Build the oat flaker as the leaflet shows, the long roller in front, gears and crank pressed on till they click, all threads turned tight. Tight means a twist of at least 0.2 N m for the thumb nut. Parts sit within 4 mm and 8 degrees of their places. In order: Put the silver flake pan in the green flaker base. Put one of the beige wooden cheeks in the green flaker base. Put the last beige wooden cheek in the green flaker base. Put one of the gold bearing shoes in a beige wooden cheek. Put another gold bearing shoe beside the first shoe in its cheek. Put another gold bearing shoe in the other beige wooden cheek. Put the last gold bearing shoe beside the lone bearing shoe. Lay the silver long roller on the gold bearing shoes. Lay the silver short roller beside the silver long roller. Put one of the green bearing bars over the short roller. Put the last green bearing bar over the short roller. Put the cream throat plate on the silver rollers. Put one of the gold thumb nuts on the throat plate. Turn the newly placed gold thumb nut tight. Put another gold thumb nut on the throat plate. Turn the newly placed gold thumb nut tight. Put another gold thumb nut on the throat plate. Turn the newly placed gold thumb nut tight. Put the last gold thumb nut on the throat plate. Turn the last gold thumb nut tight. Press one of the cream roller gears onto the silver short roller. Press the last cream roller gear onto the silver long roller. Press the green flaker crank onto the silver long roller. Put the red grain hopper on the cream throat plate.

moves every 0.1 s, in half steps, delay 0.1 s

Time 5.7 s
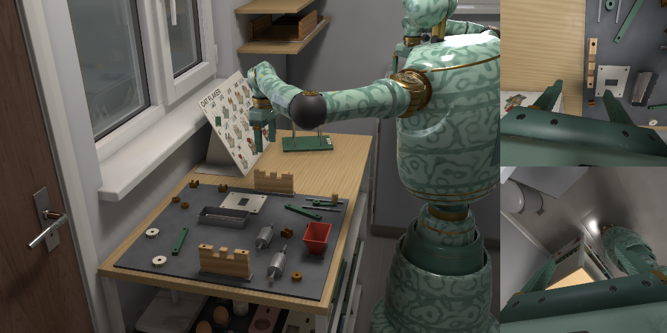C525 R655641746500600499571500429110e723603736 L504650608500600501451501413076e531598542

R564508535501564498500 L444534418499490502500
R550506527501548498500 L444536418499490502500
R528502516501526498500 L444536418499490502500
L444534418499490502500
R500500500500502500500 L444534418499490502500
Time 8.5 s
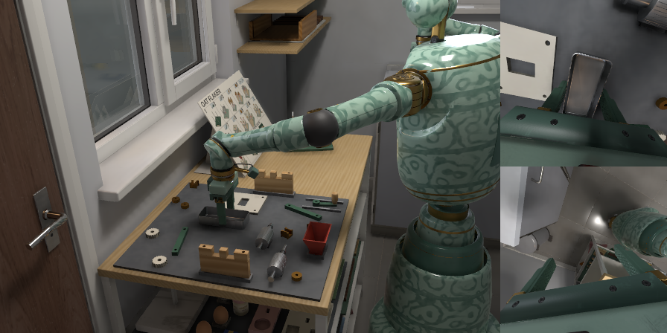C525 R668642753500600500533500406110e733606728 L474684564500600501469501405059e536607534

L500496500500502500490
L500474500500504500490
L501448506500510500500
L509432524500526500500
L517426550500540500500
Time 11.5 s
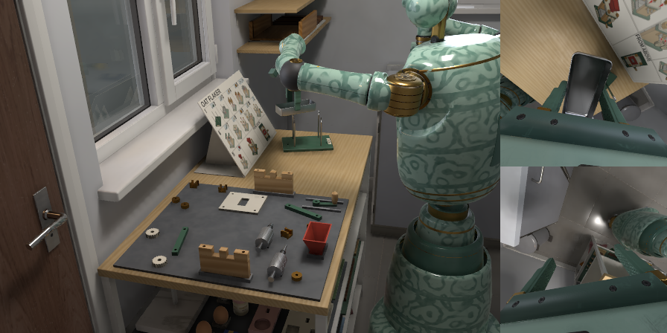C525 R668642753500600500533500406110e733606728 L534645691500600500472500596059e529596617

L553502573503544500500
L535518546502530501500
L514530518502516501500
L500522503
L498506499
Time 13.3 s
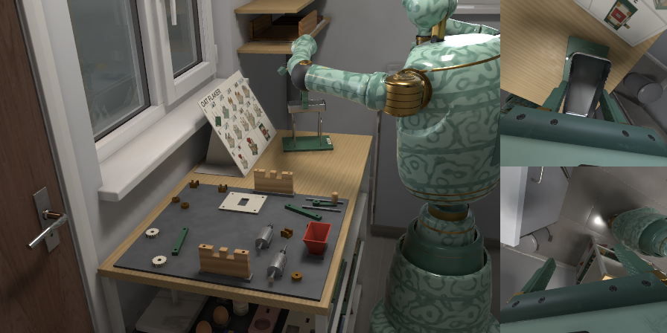C525 R668642753500600500533500406110e734606728 L544650704500600501501499600059e538602632

L501558498
L503566500
L501568498
L501564498
L501558498
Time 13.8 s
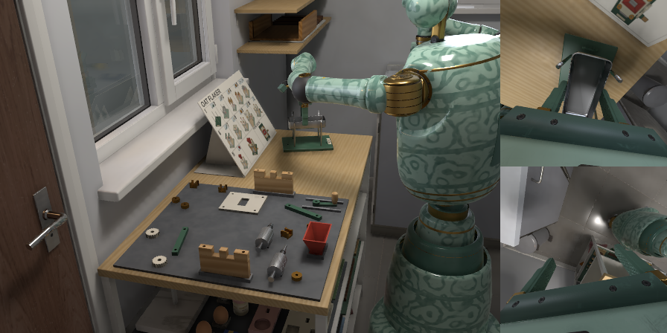C525 R668642753500600500533500406110e734606728 L544667704501600499502500600059e539613632

L501546498
L501534498
L501516498
hold
L500498500
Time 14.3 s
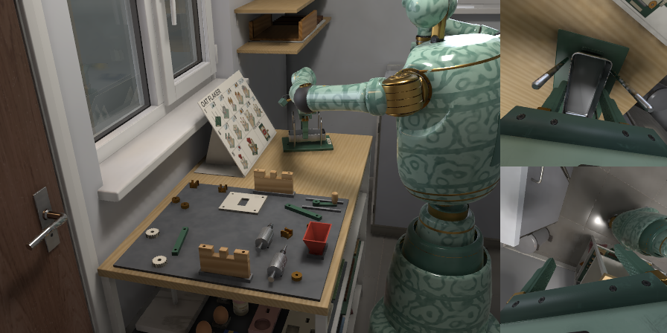C525 R668642753500600500533500406110e734606728 L544679704501600500501500600059e540620632

hold
L501500498
L501506498503500500500
L500514500
L500514500
L500510500500500500517
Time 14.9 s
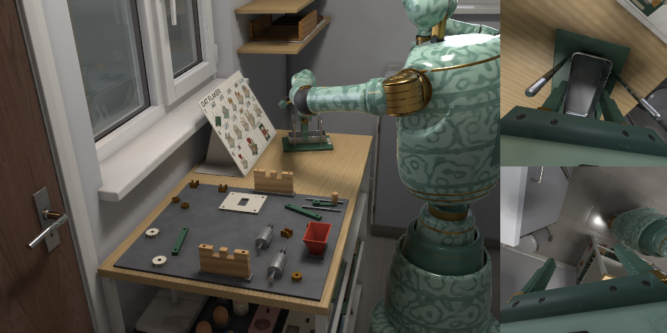C525 R668642753500600500533500406110e734606728 L544681704501600501502499600059e540621631

hold
hold
hold
L501496498
L501474498
L500450500e490464500
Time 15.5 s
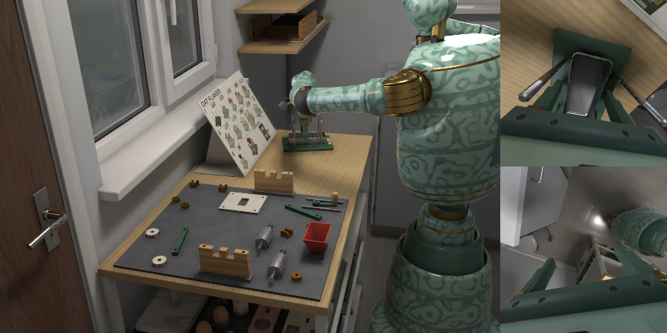C525 R668642753500600500533500406110e734606728 L544681704501600501502499600076e540622631

L500426500
L499414494
L498428473500502500500
L494454445500504500500
L490474420498506499500
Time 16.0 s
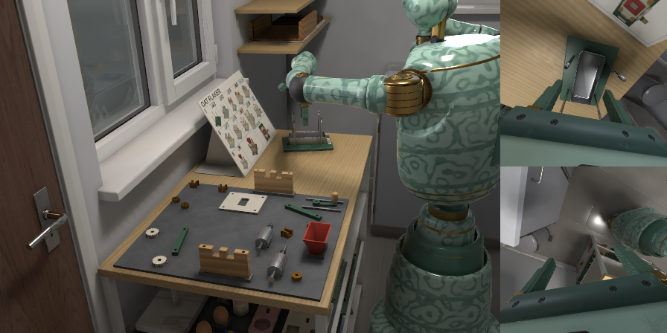C525 R668642753500600500533500406110e733606728 L544663700500600501503499600076e536610629

L489486404498508499460
L490494397498508499460
L487496395498508499464
L485496396497508500500
L483496397496508499500
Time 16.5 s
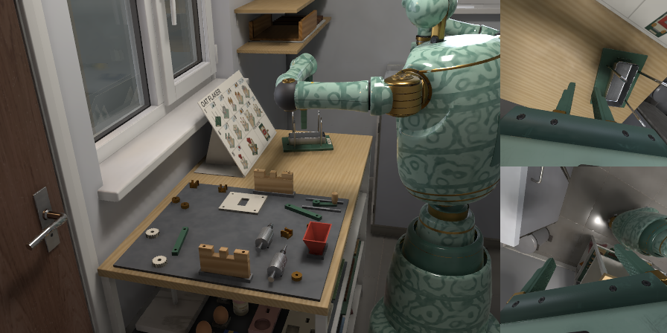C525 R668642753500600500533500406110e734606728 L540659674500600502510498599032e524608606

L478496396497508498500
L474496395498510499500
L470496400498510499500
L466496402498508499500
L461496403498508499500
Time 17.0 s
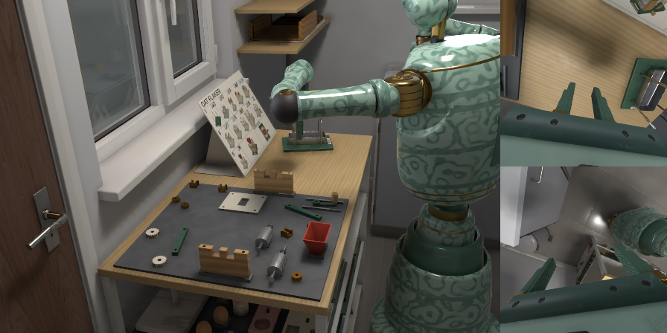C525 R668642753500600500533500406110e733606728 L533658644500600501519499598032e521607572

L458496403497508500500
L453496407497508500500
L447496410498508499500
L443496409498508499500
L446498412497508500500
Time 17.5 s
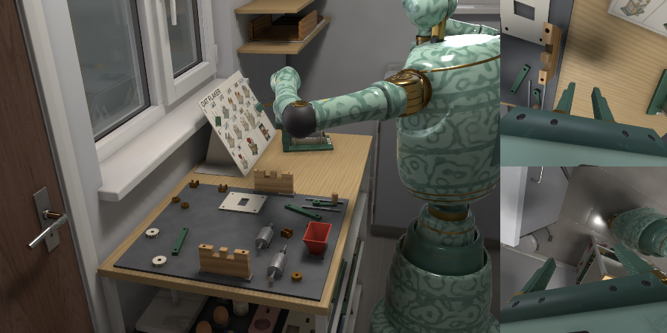C525 R668642753500600500533500406110e734606728 L521657621500600501526499597032e526607551

L450506417499508502500
L457516430500506500500
L474528458500504500500
L490536483499502502500
R500500500 L498524496
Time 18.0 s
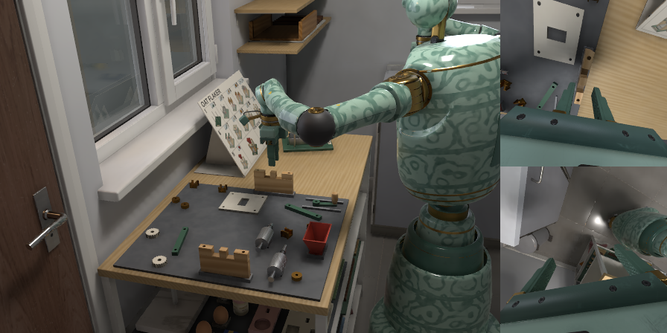C525 R668642753500600500533500406110e734606728 L510661604500600501531499595032e535607536

hold
hold
L502516501
L502536501
L500544500
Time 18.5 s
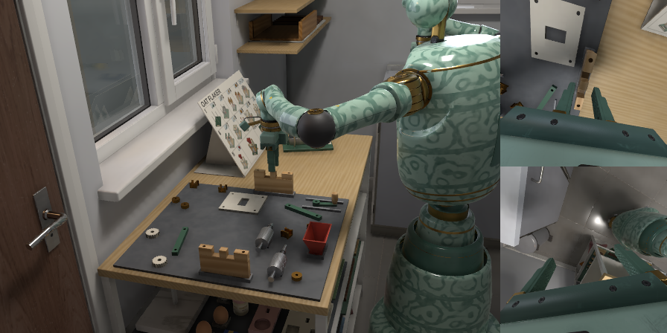C525 R668642753500600500533500406110e733606728 L510666604500600500531500595032e535608536

L500544500
L501536498
L501526498
L501514498
hold
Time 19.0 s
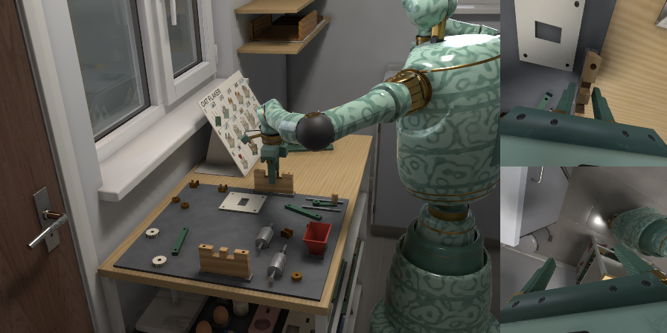C525 R668642753500600500533500406110e733606728 L510676604500600500531500595032e534610537

hold
L500498500500500500468
hold
hold
hold
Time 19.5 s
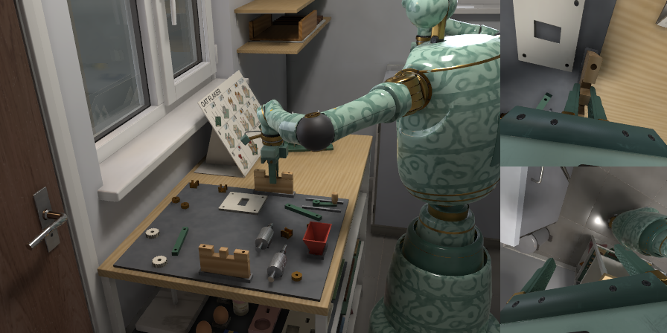C525 R668642753500600500533500406110e733606728 L510676604500600500531500595016e534611537

L500496500
L502478501
L504456508
L515448534500496500500
L526450562500492500500
L531456581500492500500e463494562
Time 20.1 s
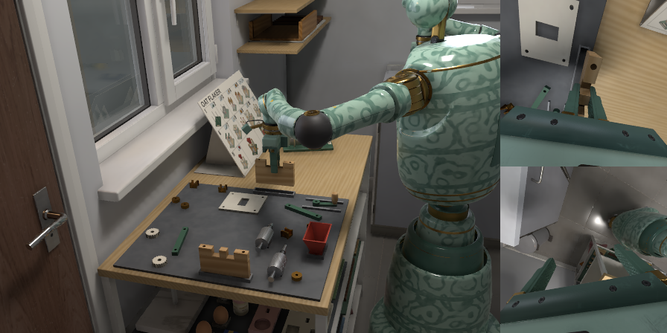C525 R668642753500600500533500406110e733606728 L513666611500600500528500596016e531610541

L535464589500492500500
L539466592500492500500
L539466592501492498500
L539466592501492498500
L537468590500492500500
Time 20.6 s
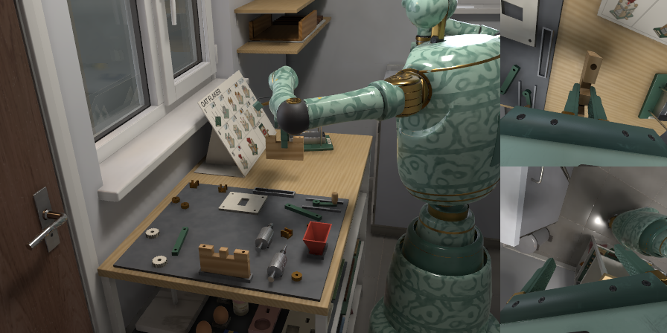C525 R668642753500600500533500406110e733606728 L522658633500600500521500598016e523608559

L537468590502490501500
L537466590502490501500
L539466592500492500500
L539466592501492498500
L538468589503492500500
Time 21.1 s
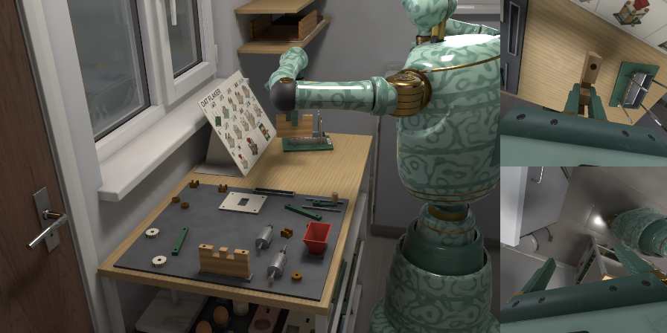C525 R668642753500600500533500406110e733606728 L532649659500600499513501599016e520602586

L537468590502492501500
L539466592502492501500
L539468592503490500500
L535478586503492500500
L531490576502494501500
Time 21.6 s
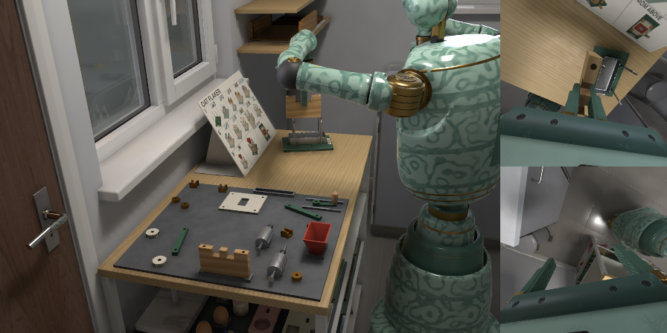C525 R668642753500600500533500406110e733606728 L543640684501600500504500600016e527594612

L519510547502496501500
L507526520
L500520503503498500500
L498506499
hold
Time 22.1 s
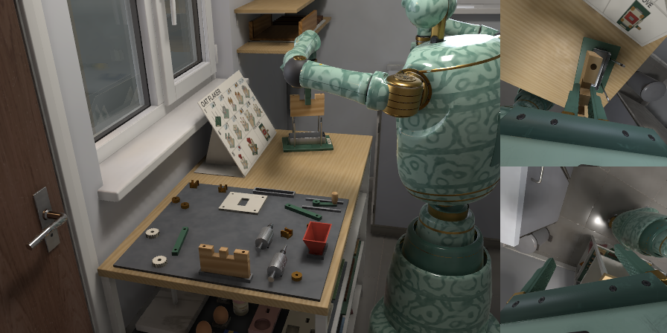C525 R668642753500600500533500406110e733606728 L546644693500600501501499600016e532595622

hold
hold
L501504498
L504508498
L506508499498502499500
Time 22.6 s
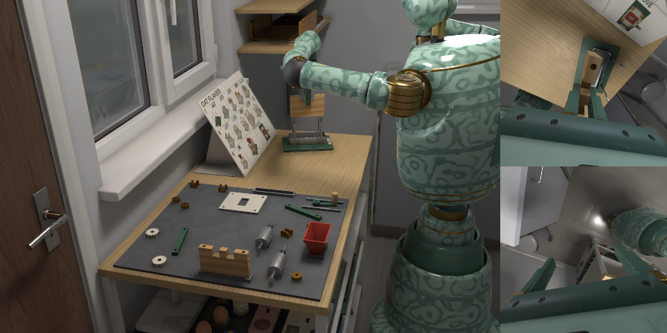C525 R668642753500600500533500406110e733606728 L546644693500600501501499600016e532596622

L504508501
L503510500
L501510498
L500510497
hold
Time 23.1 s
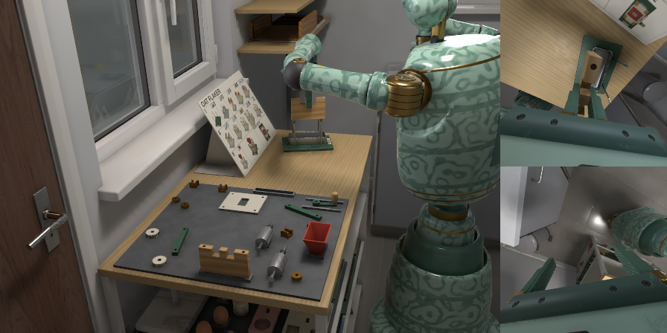C525 R668642753500600500533500406110e733606728 L547647693501600500502500600016e532597623

hold
hold
L501516498
L500538500
L500554500
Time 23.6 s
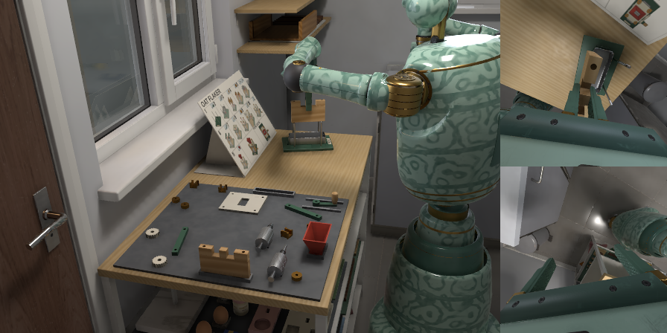C525 R668642753500600500533500406110e733606728 L547652693501600500502500600016e532601623

L501562498
L501564498
L501564498
L501556498
L501544498
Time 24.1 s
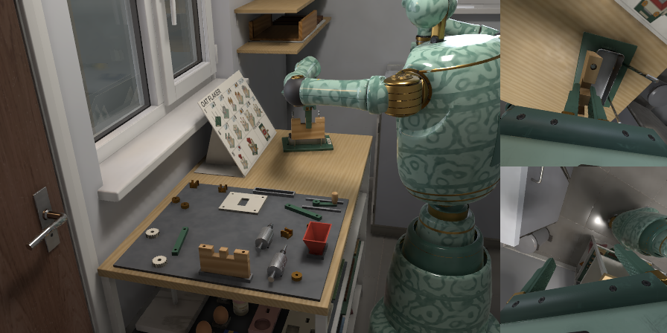C525 R668642753500600500533500406110e733606728 L547670693501600500502500600016e532612623

L501530498
L501522498500500500516
hold
L500502500
hold
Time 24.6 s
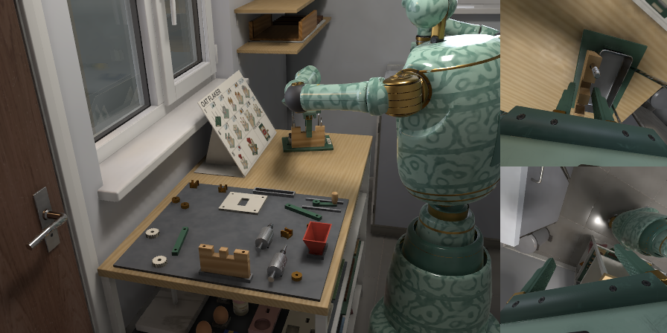C525 R668642753500600500533500406110e733606728 L547675693501600500502500600032e532616623

L501494498
L501472498
L498448496502498501500
L494438485500492500500
L488444469500484500500
L479462444500472500500
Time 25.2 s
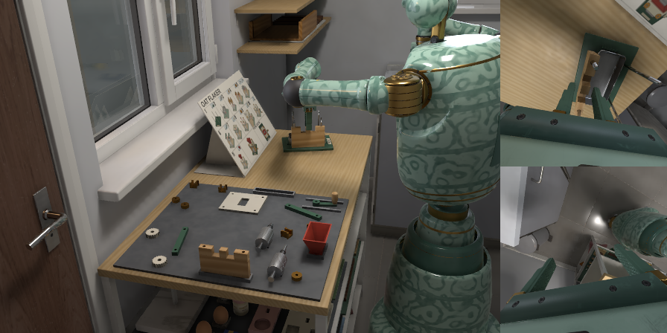C525 R668642753500600500533500406110e733606728 L546665692500600500500500600032e531610621

L470480420498466499500
L467492410498464499500
L467496410498462499500
L467498408497460500500
L467498408497462500500
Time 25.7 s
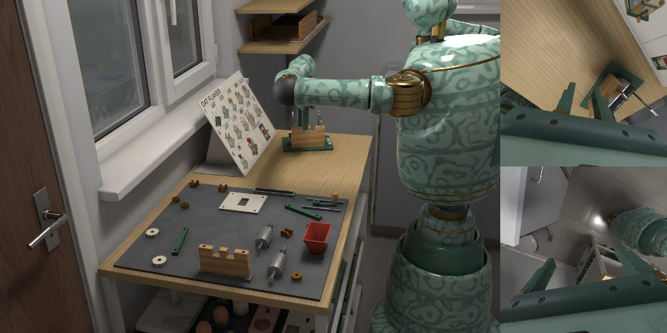C525 R668642753500600500533500406110e733606728 L539660672500600501469499595032e522603601

L466498409498462499500
L465498406498462499500
L465498406498462499500
L466498409498462499500
L467498408497460500500
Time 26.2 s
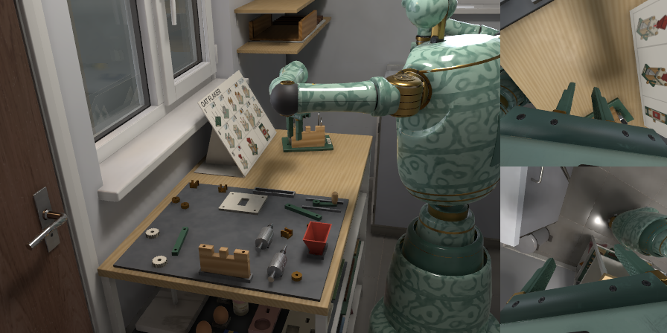C525 R668642753500600500533500406110e733606728 L529659647500600501437499578032e520601575

L467498408497460500500
L466498409498462499500
L464498408498462499500
L466498409497462500500
L467498408497462500500
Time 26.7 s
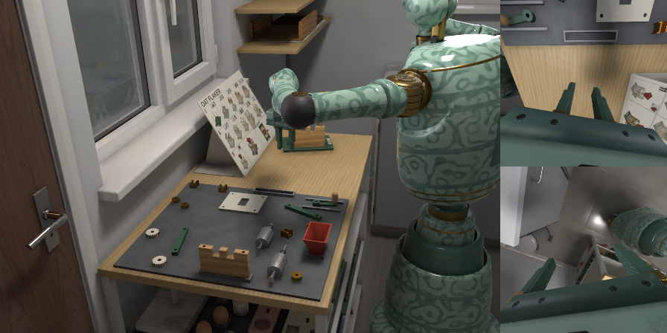C525 R668642753500600500533500406110e734606728 L520659622500600501413500550032e527602550

L467498410500464500500
L467498410500462500500
L466498409497462500500
L466498409497462500500
L467498410500462500500
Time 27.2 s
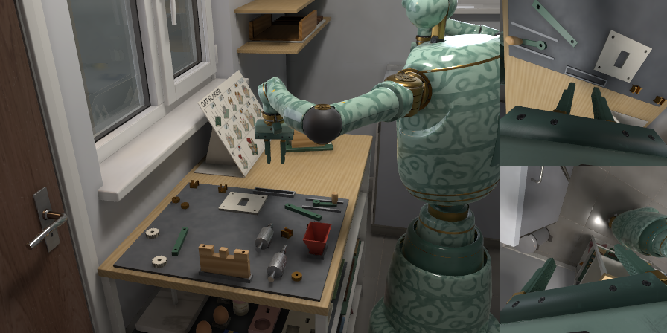C525 R668642753500600500533500406110e733606728 L511658597500600500401500516032e539604530

L466496409499462502500
L467496408497462500500
L467498410498462499500
L467498410499462502500e532510474
L466498412499464502500e526512479
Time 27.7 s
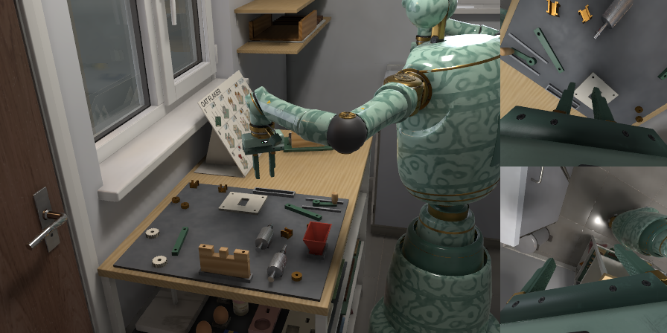C525 R668642753500600500533500406110e733606728 L502658572501600501402501479032e551606519

L467498410499462502500e522508484
L467498410497462500500e520502487
L467498410497462500500e510504493
L466496412499464502500
L466496412499464502500
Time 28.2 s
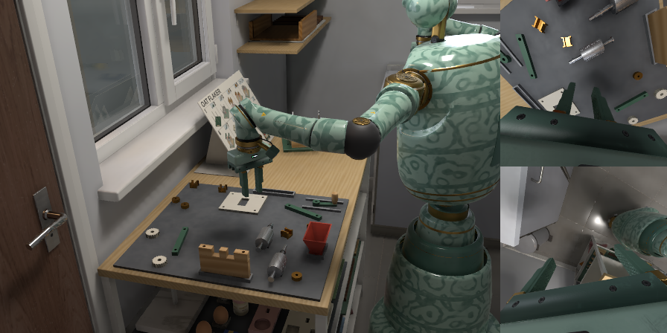C525 R668642753500600500533500406110e733606728 L493657547501600500416501445032e557608515

L465496411499462502500
L466496412499462502500
L465496411499462502500
L466498412497464500500
L466500412497464500500
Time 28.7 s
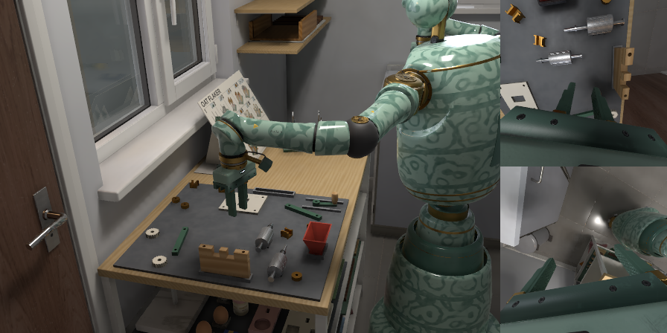C525 R668642753500600500533500406110e733606728 L484657522500600501441501419032e555606516

L465506416498464503500
L468514426498466503500
L480528450497478500500
L492536481497490500500
L495524496
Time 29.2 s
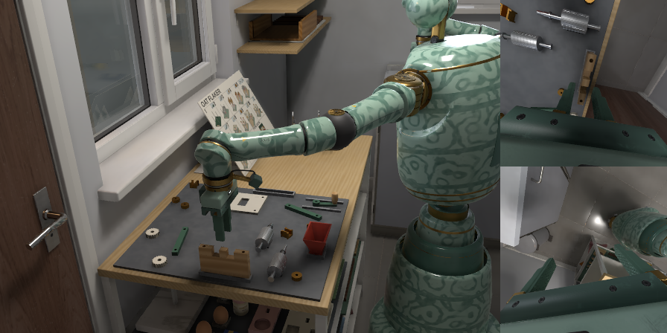C525 R668642753500600500533500406110e733606728 L476660502501600501468501405032e544605525

hold
L500500500499500502500
hold
hold
hold
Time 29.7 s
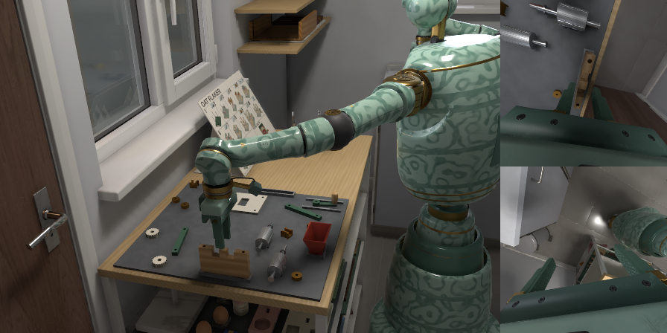C525 R668642753500600500533500406110e733606728 L476664501500600500470500405032e544605525

hold
L499500502
hold
L499500502
hold
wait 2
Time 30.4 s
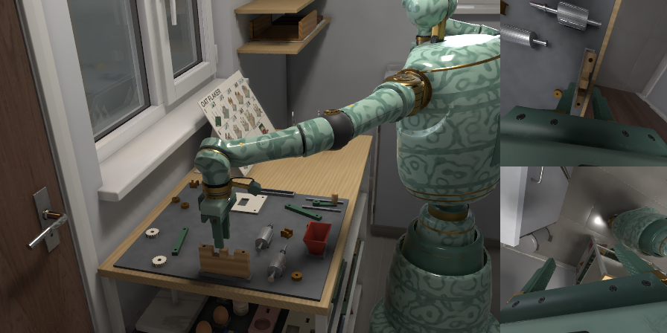C525 R668642753500600500533500406110e733606728 L475664502500600500470500405032e543605526

L501516498
L501534498500502500500
L500544500
L500544500
L500536500
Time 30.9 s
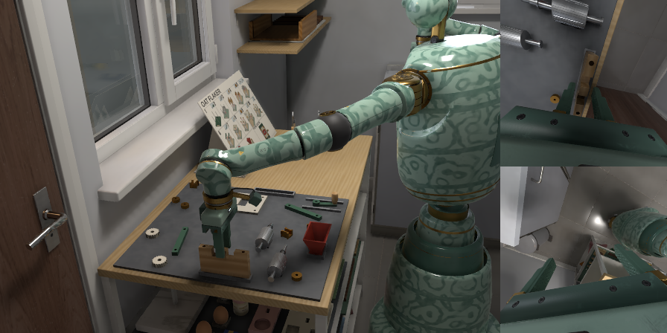C525 R668642753500600500533500406110e733606728 L475672502500600500469500405032e542606527

L501524498
L501512498
hold
hold
L500500500502500501468
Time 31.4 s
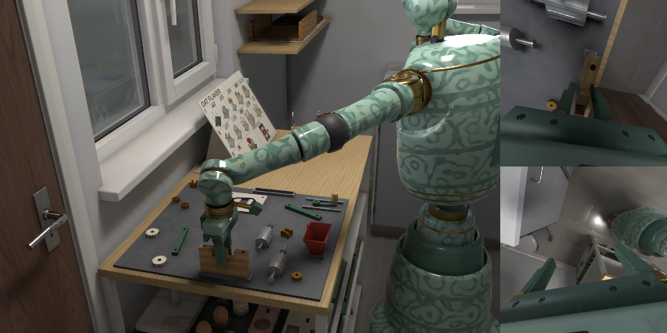C525 R668642753500600500533500406110e733606728 L475676502500600500469500405032e541608528

hold
L501498498500500500500
hold
L500496500
L500478503
L504458511
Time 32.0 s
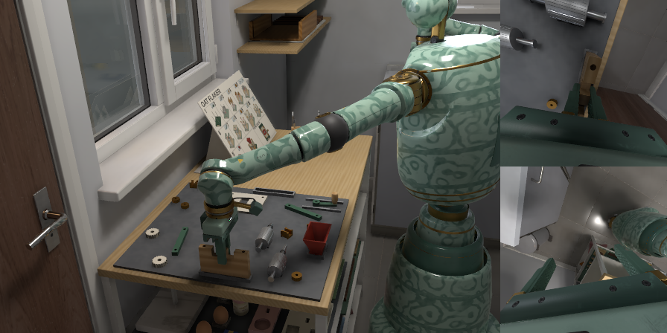C525 R668642753500600500533500406110e733606728 L475676502500600500469500405016e541608528

L516456539500498500500
Re502500501 L526464572501496498500e552500454
L531472591501496498500e547506461
L534478601501496498500e539506472
Re500504503 L536484602501496498500
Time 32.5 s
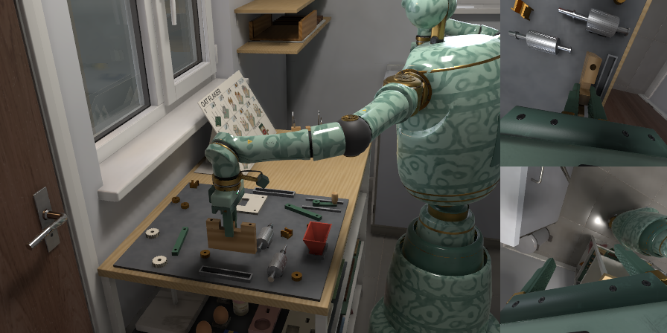C525 R668642753500600500533500406110e734606728 L481666518499600499471499404016e552607518

L537486603
L536486605504496498500
L536486605502496497500
L536486605501496498500
L536486605501496498500
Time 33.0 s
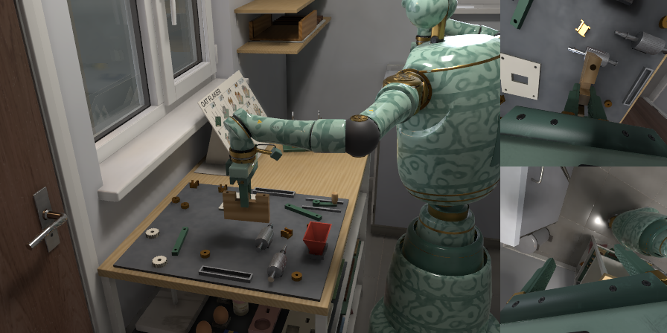C525 R668642753500600500533500406110e733606728 L490661546499600500475499403016e556606516

L536486605501496498500
L536486605501496498500
L537486603502496497500
L536484605502496497500
L536484602501496498500
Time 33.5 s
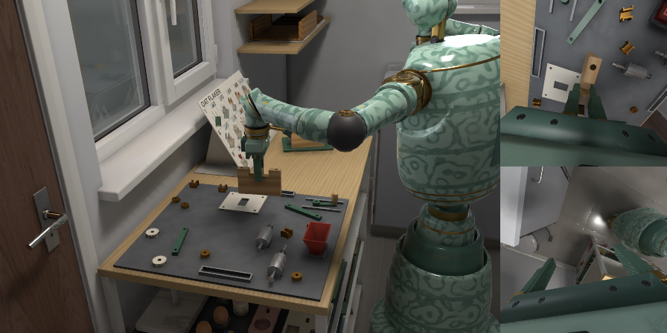C525 R668642753500600500533500406110e733606728 L501657577500600500479500402016e547604522

L537486603
L537486603501496498500
L535484604e447494560
L535484604500496500500e448488569
L535484599500496500500e452486574
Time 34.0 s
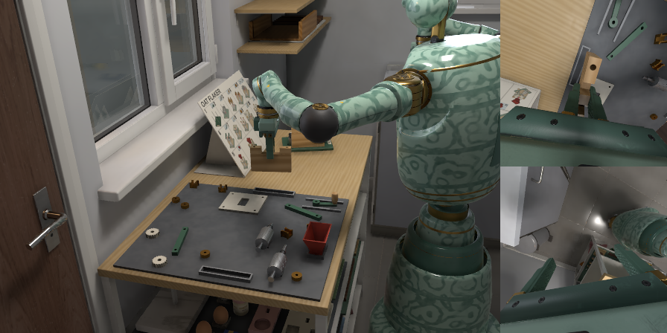C525 R668642753500600500533500406110e733606728 L509653603500600500482500402016e536604534

L537484600502496501500
L536484602503496500500
L534484601501496498500
L534484601500496500500
L536484602502496501500
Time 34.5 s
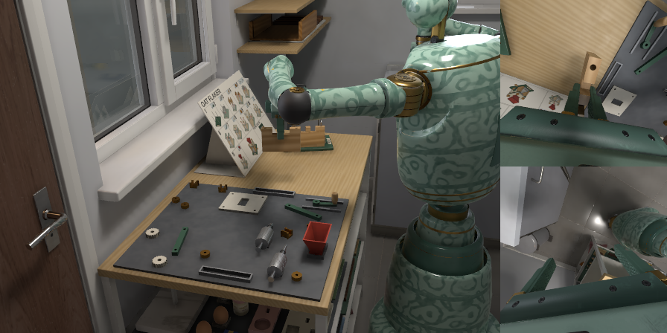C525 R668642753500600500533500406110e733606728 L519649631500600499487499401016e524600557

L534484601
L534484601503496500500
L534482601
L534482601502496501500
L536484602502496501500
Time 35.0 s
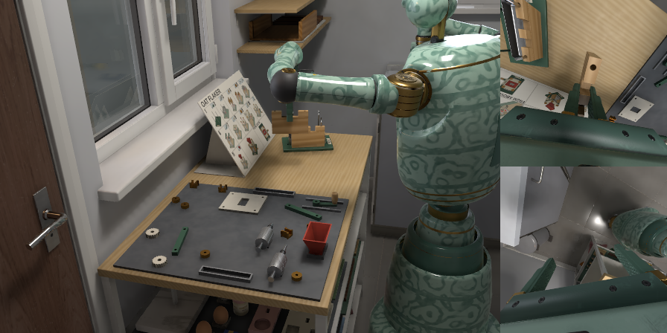C525 R668642753500600500533500406110e733606728 L528645659500600500490500400016e521595585

L534484601502496501500
L534484601502496501500
L533484602503496500500
L533484602503496500500
L534484601502496501500
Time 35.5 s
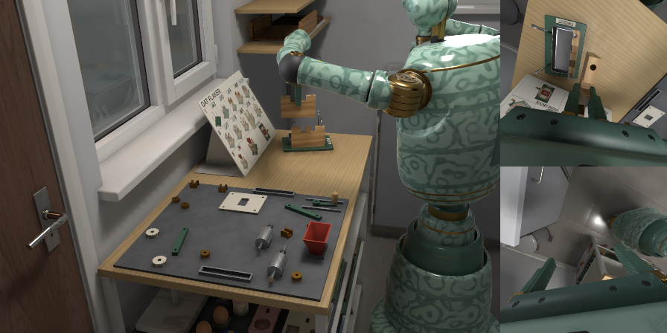C525 R668642753500600500533500406110e733606728 L539640690500600499495499400016e531589619

L534484601502496501500
L532492597
L527502588503498502500
L518518556
L506530522502498501500
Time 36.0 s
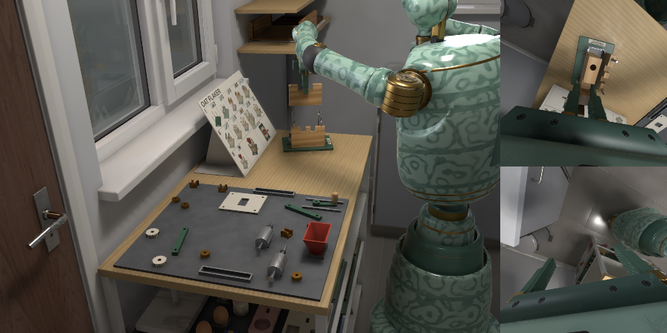C525 R668642753500600500533500406110e733606728 L547639713500600499498499400016e548590640

L499522504
L496508499
L498500499
hold
hold
hold
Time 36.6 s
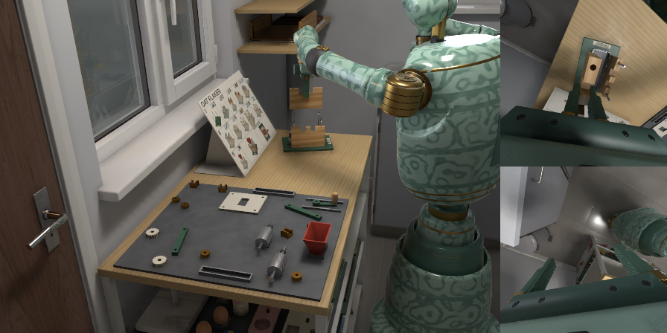C525 R668642753500600500533500406110e733606728 L547643715500600500498500400016e551593643

L500498497
L501496496
hold
L501498498
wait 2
L501502498
L501506498503500500500
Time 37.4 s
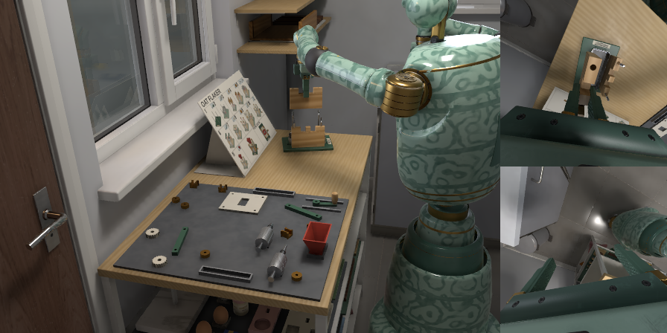C525 R668642753500600500533500406110e733606728 L547643714500600500498500400016e550593642

L502508497
L502508497
L501510498
L498510499
L501498498
